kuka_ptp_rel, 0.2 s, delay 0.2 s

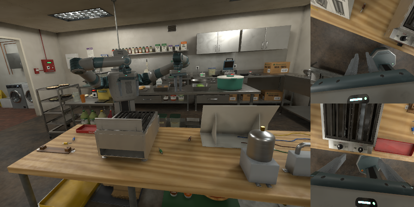R joints 115 18 -89 107 -65 91 -61, 484 -2 305, 1 -1 -100, -48 -88 1, 128. L joints 131 58 -116 103 -68 96 -140, 545 397 308, 0 0 -100, 0 -100 0, 29. Torso joints 653. Base. Camera 1675 -146 553, -92 28 -27, 30 95 -6

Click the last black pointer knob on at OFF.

END
